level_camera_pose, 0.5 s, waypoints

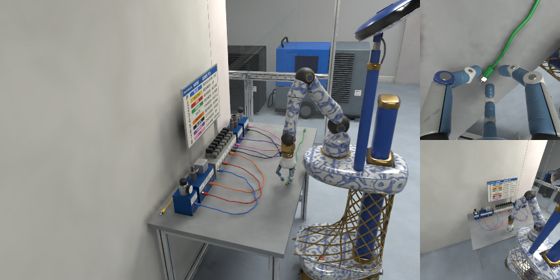R 358 1074 1588, 1 100 0, 95 -1 -30, 33, tips 0 -25 146, 21 13 147, -21 12 147. Base. Camera 1928, -3 45 89, 100 7 0
R589769647501600500595499470033t500500500i500500500m500500500 B500500500

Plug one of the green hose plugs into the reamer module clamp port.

R590773647501600499596499471033t500500501m499500500
